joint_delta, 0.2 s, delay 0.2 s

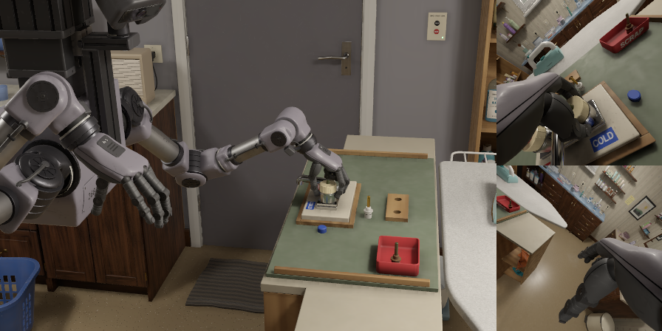R joints 50 96 120 -79 98 -150, 305 -370 416, 0 0 -100, 100 0 0, 96, tips 15 -12 123, 26 105 124, 5 106 125, -16 106 122, -40 102 103. L joints 16 39 109 37 -84 11, 534 442 78, 0 0 -100, -100 1 0, 42, tips 15 -18 124, 23 -75 125, 5 -75 125, -11 -40 64, -27 -38 57. Torso joints 674. Base. Camera 728 -1313 927, -21 89 -40, 98 21 -4

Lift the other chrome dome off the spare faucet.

R499501500500498500500 L538520520525452517485t502478495i499512498m500511497r500500495l500500497 B500500500
